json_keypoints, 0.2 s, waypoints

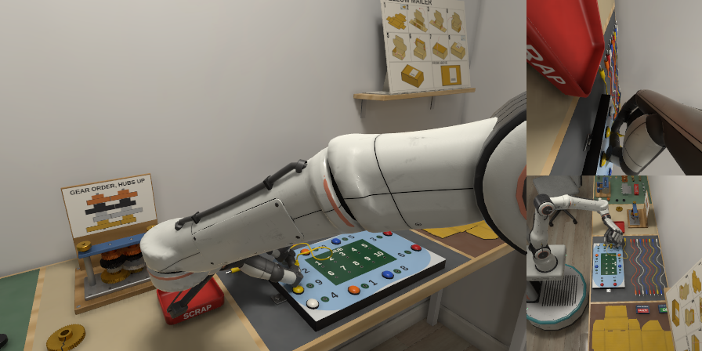R 545 -8 36, -28 -78 -56, 90 -42 13, 0, tips 23 54 154, 27 78 157, 10 64 89, -15 61 79, -32 60 72. Base. Camera 91 312 419, 84 -45 -31, -48 -88 -3
{"arm": {"points": [579.2, 85.6, 103.4, 536.2, -3.6, 34.8, 554.2, -12.0, 37.4], "thumb": [23.2, 54.3, 154.4], "index": [27.0, 77.5, 157.1], "middle": [9.6, 63.7, 88.6], "ring": [-14.5, 61.1, 79.0], "little": [-31.8, 59.9, 72.0]}, "base": [0.0, 0.0, 0.000]}

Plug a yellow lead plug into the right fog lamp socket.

{"arm": {"points": [578.9, 85.0, 105.6, 535.1, -4.1, 37.4, 553.1, -12.5, 39.7], "thumb": [23.2, 51.9, 154.5], "index": [27.4, 79.6, 157.5], "middle": [9.6, 63.7, 89.4], "ring": [-15.0, 61.6, 79.2], "little": [-30.9, 59.4, 72.6]}, "base": [-0.2, -0.1, 0.000]}
